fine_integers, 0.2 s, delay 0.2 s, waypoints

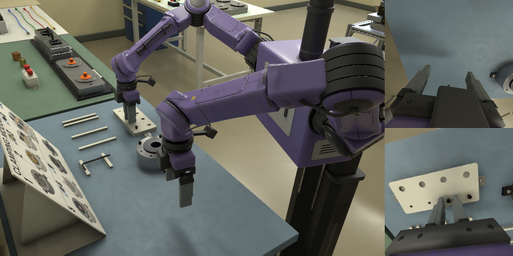R 527 -317 38, 0 0 -100, -30 95 0, 22. L 458 177 118, 0 0 -100, 13 -99 0, 88. Base. Camera 593 786 680, -22 -82 -53, -97 25 2
52688,-31701,3800,4714,-31029,-12,2171,45778,17652,11780,31333,2084,-77,8838,0,0,0

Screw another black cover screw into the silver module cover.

52661,-31682,3798,4468,-31083,18,0,45827,17662,11765,31305,2073,-18,8837,1,0,1
